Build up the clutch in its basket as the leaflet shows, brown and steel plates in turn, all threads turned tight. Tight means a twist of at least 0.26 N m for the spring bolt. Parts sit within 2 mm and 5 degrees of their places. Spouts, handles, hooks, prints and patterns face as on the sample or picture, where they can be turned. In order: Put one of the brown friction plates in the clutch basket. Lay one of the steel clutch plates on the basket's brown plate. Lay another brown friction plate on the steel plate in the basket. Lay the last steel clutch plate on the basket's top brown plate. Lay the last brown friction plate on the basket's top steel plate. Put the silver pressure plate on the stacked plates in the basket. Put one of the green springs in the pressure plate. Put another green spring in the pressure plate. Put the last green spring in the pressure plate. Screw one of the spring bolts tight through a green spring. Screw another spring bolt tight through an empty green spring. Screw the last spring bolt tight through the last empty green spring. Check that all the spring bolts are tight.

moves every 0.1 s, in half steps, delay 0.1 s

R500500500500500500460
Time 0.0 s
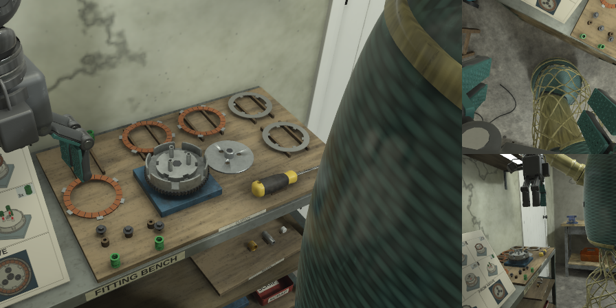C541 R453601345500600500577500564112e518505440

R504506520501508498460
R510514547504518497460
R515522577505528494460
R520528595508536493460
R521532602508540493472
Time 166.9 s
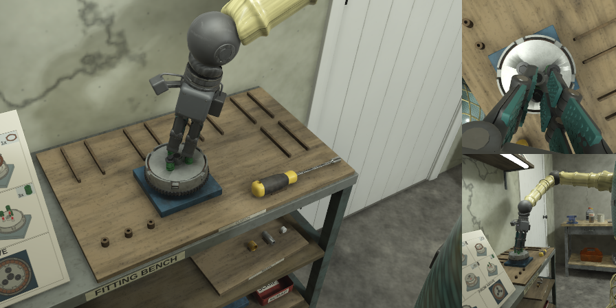C541 R489657437478597502510500600016e603544468

R499506497500496500500
hold
hold
hold
hold
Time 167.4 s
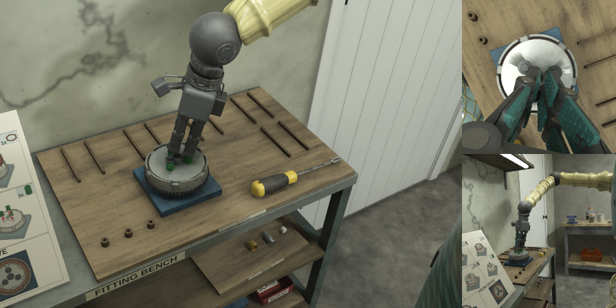C541 R489658437478597501508500600009e603544468

R499502502500530500500
R500502504500562500500
R501502505500578500500e476496493
R503502506498584499500e480514498
R503502506498590499500
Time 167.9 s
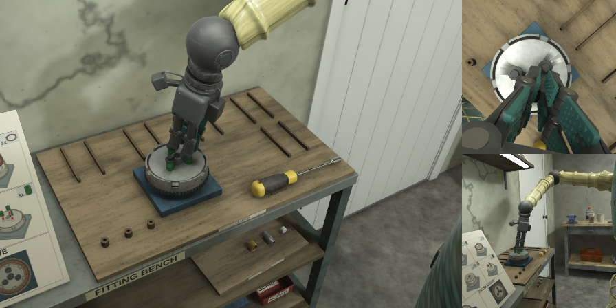C541 R490658438482598513558500582009e600543467

R506502506500594500500e469504494
R507502504501598498500e466504492
R508502502501602498500e464504491
R509502501500606500500e464506491
R510502499502610501500e466508492
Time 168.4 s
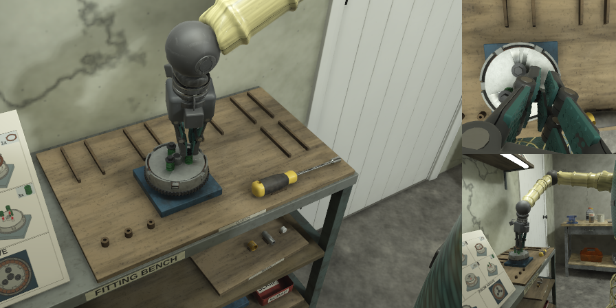C541 R492658439500598521600499502009e591544465

R511502497503616499500
R510502494501618498500
R510502494500616500500
R509502492500618500500
R506502490501618498500
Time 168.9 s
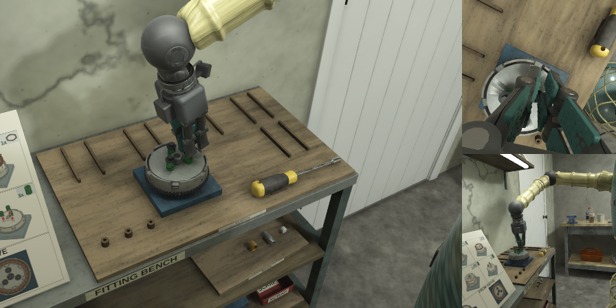C541 R494658438520598509547499412009e585546464

R504502489501618498500
R503502488501618498500
R500502488501618498500e517510507
R498502487501618498500e523506509
R497502489501616498500
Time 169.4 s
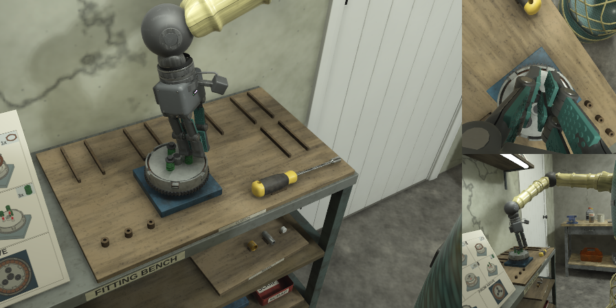C541 R494658436518597486441499419009e589548465

R494502490501614498500
R492502493499610497500
R491502495499604497500
R493502496499602497500
R492502498499600497500
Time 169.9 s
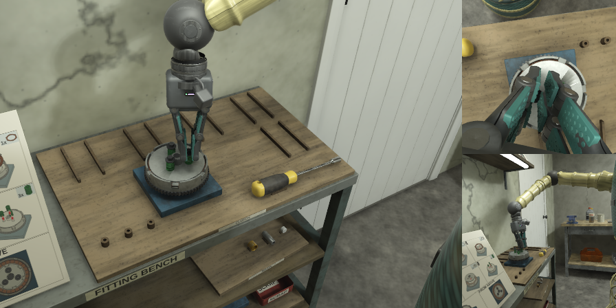C541 R492658435498597477400500507009e596542466

R492502498499592497500
R494502499498572499500e501468491
R497502498498550499510
R498502499498526499507
hold
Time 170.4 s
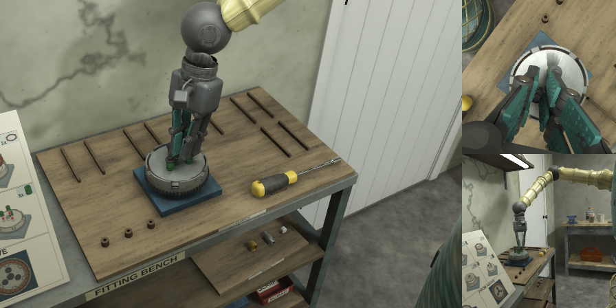C541 R490658435486597482421500561017e597534464

hold
R502500497500492500500
R503496495500458500500
R506492494500426500500
R508492498500410500500
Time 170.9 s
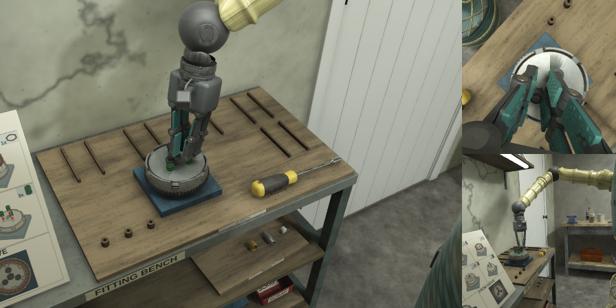C541 R491657434492597478407500536016e597538465

R509494501500402500500
R507496500500398500500
R507498500500394500500
R508500502500390500500
R509500505500388500500
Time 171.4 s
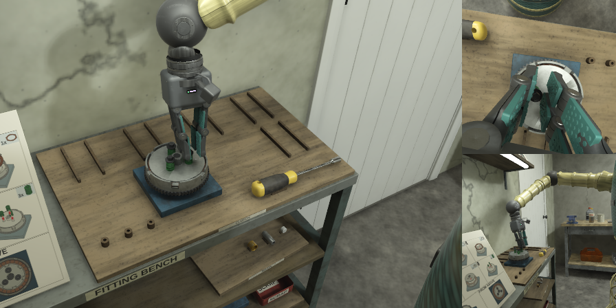C541 R493656435513597481418500443016e592546466

R507498508500384500500e475514495
R504500509500384500500
R502500508500384500500
R499500509500384500500
R498500508500386500500
